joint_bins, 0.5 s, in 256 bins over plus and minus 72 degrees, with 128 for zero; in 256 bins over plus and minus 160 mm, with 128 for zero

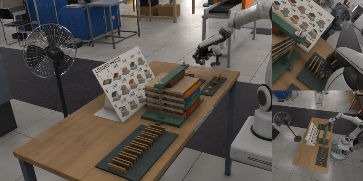R joints 47 -7 117 23 63 -90, 465 -243 158, 2 4 -100, 99 12 3, 23, tips 23 35 155, 24 98 156, 9 62 105, -14 57 94, -30 55 85. Torso joints 425. Base. Camera -132 1271 762, 53 -74 -41, -83 -56 -8

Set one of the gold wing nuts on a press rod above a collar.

143 147 122 136 118 114 42 128 128 128 128 128 128 128 128 128 128 128 128 128 128 128 128 128 128 128
